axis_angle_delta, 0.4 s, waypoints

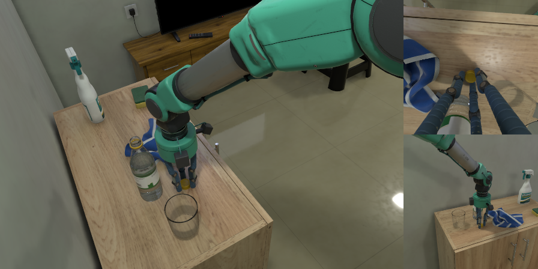R 431 799 815, 0 0 -100, 2 -100 0, 30. Camera -75 538 1532, 68 26 -69, 28 -96 -8

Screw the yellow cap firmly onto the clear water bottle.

position: -0.3 0.6 8.6; rotation: 0.00 0.03 1.00 3.1; gripper: 0.0
